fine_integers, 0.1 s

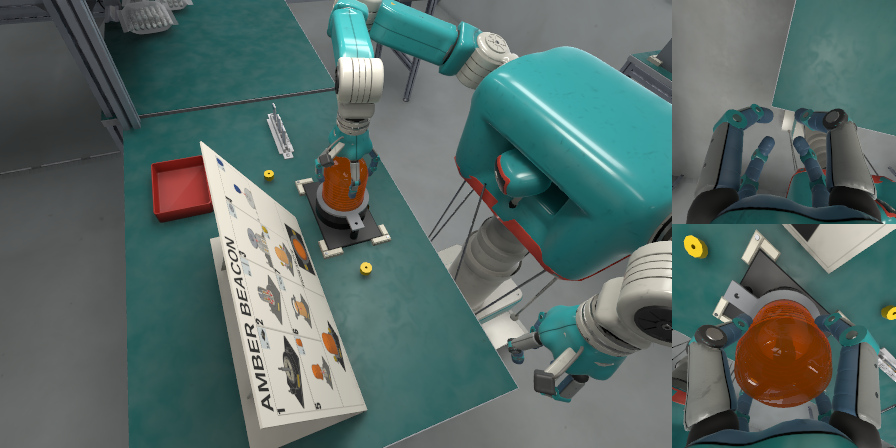R 463 -167 875, 0 0 -100, -20 -98 0, 87, tips 0 -52 124, 50 0 123, 0 49 123, -49 0 123. L 400 289 931, -1 1 -100, 81 -58 -1, 36, tips 0 25 123, 25 0 123, 0 -25 123, -25 0 123. Camera 733 271 1398, -30 -51 -81, -90 42 7
46268,-16667,87454,31228,-3181,16,8690,0,-5160,12369,5025,0,12307,0,4869,12301,-4936,0,12292,40035,28866,93121,-27851,-14338,50,3621,0,2484,12325,2475,0,12290,0,-2478,12344,-2461,0,12324

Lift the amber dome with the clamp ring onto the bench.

46228,-16711,90607,31213,-3192,50,7190,0,-4548,12375,3150,0,12122,0,3088,12108,-3050,0,12093,40026,28869,93123,-27852,-14340,48,3594,0,2485,12329,2486,0,12286,0,-2469,12349,-2477,0,12332
